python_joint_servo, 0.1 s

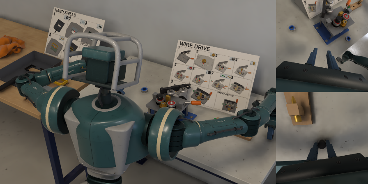R joints 75 46 -83 39 -93 80 -96, 561 -503 18, 0 -1 -100, 100 -4 0, 27. L joints 72 63 -70 112 -90 62 -11, 481 185 156, 30 -49 -82, -85 -53 1, 32. Torso joints 380. Base. Camera -995 -629 1268, 74 37 -56, 41 -91 -6
right.servo_j([1.317, 0.810, -1.454, 0.673, -1.632, 1.389, -1.674])
right.gripper.move(0.027)
left.servo_j([1.256, 1.092, -1.219, 1.963, -1.562, 1.088, -0.188])
left.gripper.move(0.032)
torso.move(0.380)
base.move(0.000, 0.000, 0.000)

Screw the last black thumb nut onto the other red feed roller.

right.servo_j([1.335, 0.823, -1.454, 0.698, -1.635, 1.408, -1.660])
right.gripper.move(0.000)
left.servo_j([1.255, 1.093, -1.218, 1.964, -1.562, 1.087, -0.188])
